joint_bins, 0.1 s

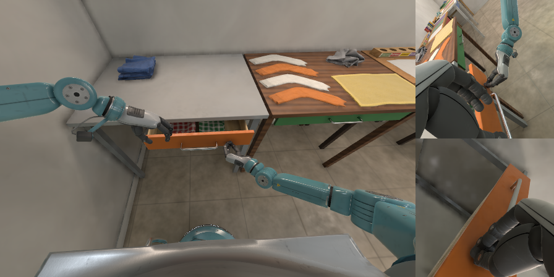R joints 34 40 -74 86 -107 -27 66, 532 -136 722, 99 1 -14, -2 100 -1, 0, tips 13 45 122, 21 49 125, 4 49 123. L joints 109 58 -109 115 115 -41 -40, 439 148 919, 1 -9 -100, -14 99 -9, 42, tips 15 -18 124, 21 -75 126, 4 -75 125. Torso joints 250. Base. Head -3 54. Camera 163 -4 1295, 58 -3 -81, -5 -100 0

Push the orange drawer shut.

134 125 124 120 124 128 137 0 127 123 130 129 131 130 128 130 129 128 128 128 128 128 128 128 112 128 128 128 128 128 128 128 128 128 128 128 128 128 128 128
